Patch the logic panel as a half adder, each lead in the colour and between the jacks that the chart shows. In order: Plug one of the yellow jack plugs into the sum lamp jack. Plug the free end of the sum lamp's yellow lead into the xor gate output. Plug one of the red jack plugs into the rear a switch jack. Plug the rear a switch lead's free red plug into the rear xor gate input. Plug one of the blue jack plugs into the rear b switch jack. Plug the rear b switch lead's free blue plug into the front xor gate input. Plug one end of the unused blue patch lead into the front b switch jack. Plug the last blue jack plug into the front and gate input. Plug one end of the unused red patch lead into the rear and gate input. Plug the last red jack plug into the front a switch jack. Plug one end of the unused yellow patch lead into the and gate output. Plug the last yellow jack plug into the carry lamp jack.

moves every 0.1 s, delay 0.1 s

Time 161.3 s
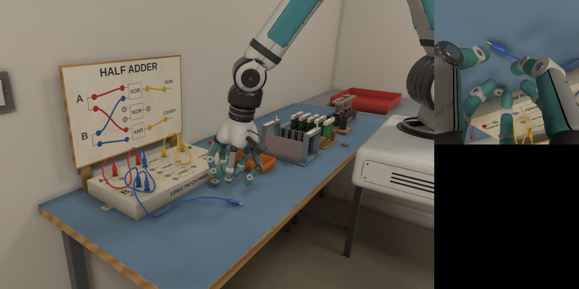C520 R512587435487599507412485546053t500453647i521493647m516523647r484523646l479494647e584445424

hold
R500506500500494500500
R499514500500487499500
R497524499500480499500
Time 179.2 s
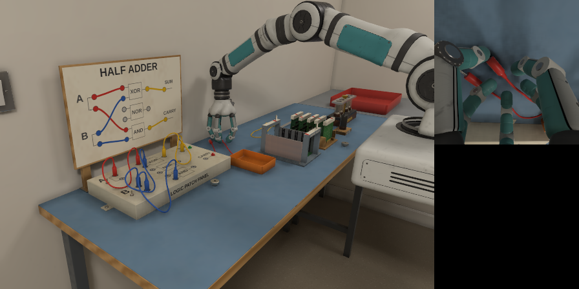C520 R510603545504599486522486403053t500453647i521493647m517523647r483523646l479493647e568497484

hold
Rt500499499
hold
Rt500499500
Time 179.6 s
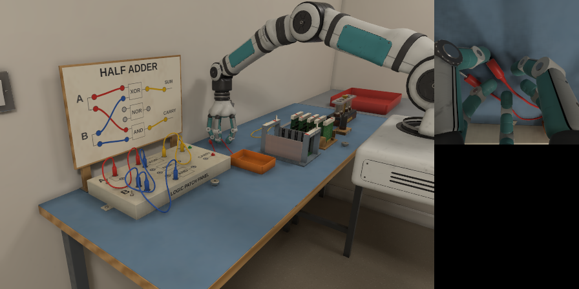C520 R510603545503599486522486403052t500454646i521493647m517523647r483523646l479493647e568497484

Rt500499501i491503500l509503500
hold
Rt500500502i491503500l509503500
Ri489503498l510503498
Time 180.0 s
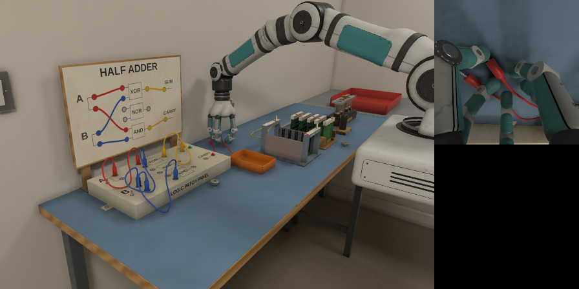C520 R510603545503599486522486403053t500453646i514496647m517523647r483523646l486495647e568497484

Rt500501502
hold
Rt500499500i494502497l508503497
Rt500499498i491502495l511503495
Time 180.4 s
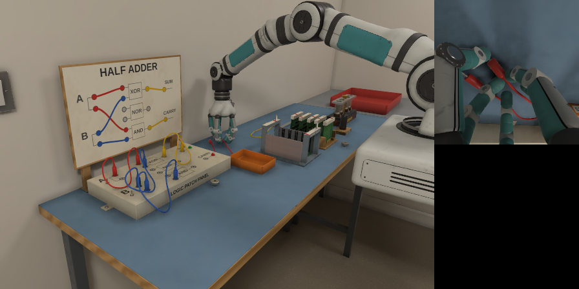C520 R510602545503599487522486403052t500454648i509497647m517523647r483523646l490497647e568497483

Rt500498497i489503494l514504493
Rt500497497i486503492l516504492
Ri483503490l517504490
Rt500499500i481501489l518502488
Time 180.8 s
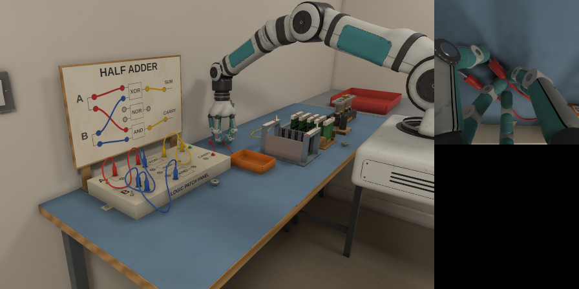C520 R510603545503599486522486403054t500452644i509499647m517523647r483523646l493499647e568497484

hold
hold
R501493500
R501486500
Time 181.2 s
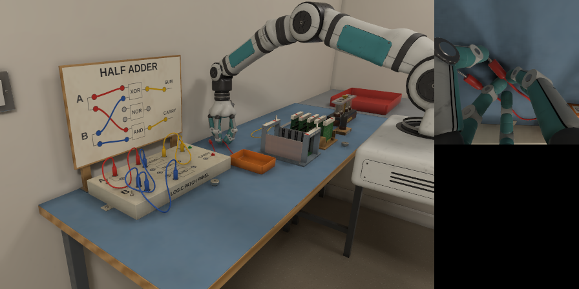C520 R510602545503599486522486404054t500452645i509499647m517523647r483523646l492499647e568497483

R501479501
R501476501
R501477501
R501482501
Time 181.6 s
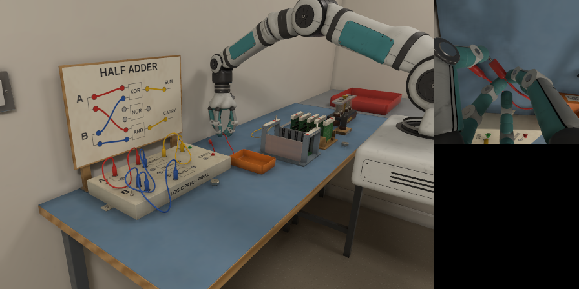C520 R510593546503599486522486403054t500452645i509499647m517523647r483523646l492499647e569492482

R501491500
R500496500
hold
hold
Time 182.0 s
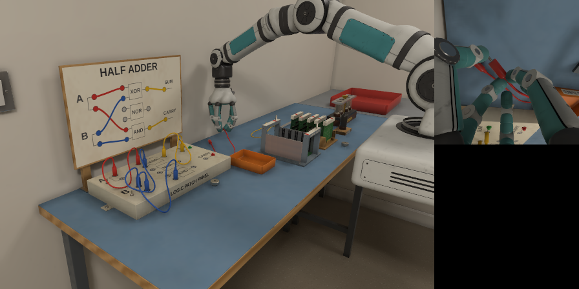C520 R510591546503599486522486404054t500452645i509499647m517523647r483523646l492499647e569492482

hold
Rt500508502i491501494m494492500r506492501l508501494
Rt500512506i487501492m494492501l511501493
Rt500514505r506492501
Rt500516503i488501492m494492500r506492500
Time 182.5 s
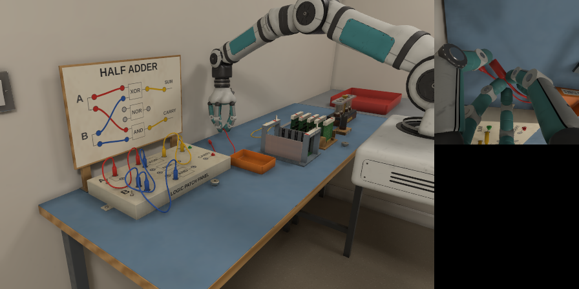C520 R510591546503599486522486404037t500461650i508500646m512516648r488516648l491499646e569492482

Rt500519499m494492499r506492499
Rt500519499m494492499r506492499l511500493
Rt500519498m495493498l511501493
Rt500521494
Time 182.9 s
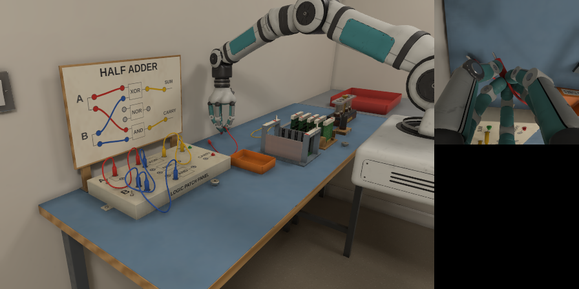C520 R510591546503599486522486404015t500481651i508499646m507511649r493511649l491499646e569492482

hold
hold
hold
hold
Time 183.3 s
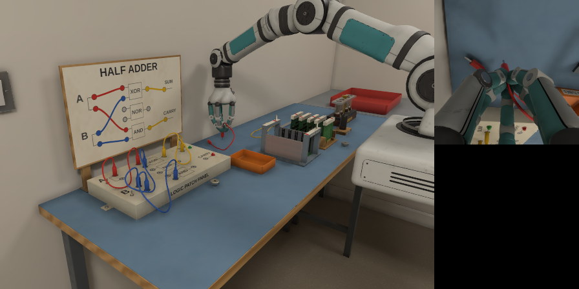C520 R510591546503599486522486404008t500490648i508500645m507511649r493511649l491499646e569492482

hold
hold
hold
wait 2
R502496499
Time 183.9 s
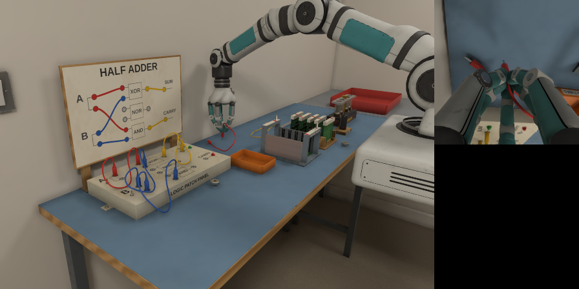C520 R510591546503599486522486404008t500490648i508500645m507511649r493511649l491499646e569492482

R502492499501500500500
R502486498
R503481497502500501500
R503475498503500501500
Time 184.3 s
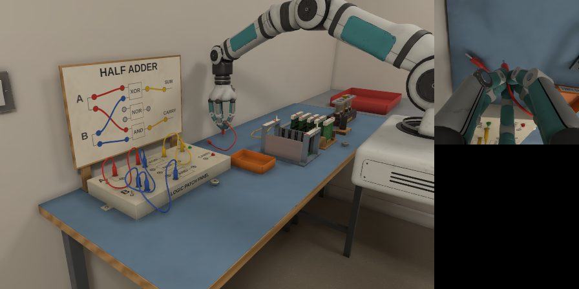C520 R510586546503599488522488403008t500490648i508500645m507511649r493511649l491499646e571487480

R504470497504500501500
R504465497504501501500
R504459497505501502500
R505453496505502503500
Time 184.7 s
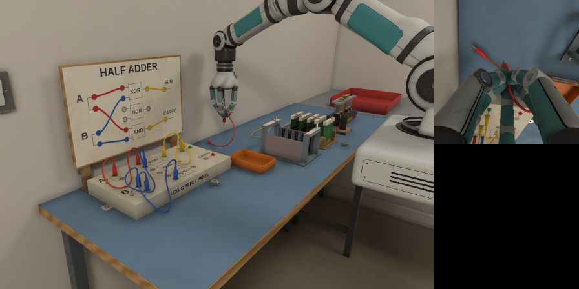C520 R511572545500600494521494402008t500490648i508500645m507511649r493511649l491499646e574476475

R505448495505502503500
R506442496506502503500
R505437496507503504500
R506434495507503505500
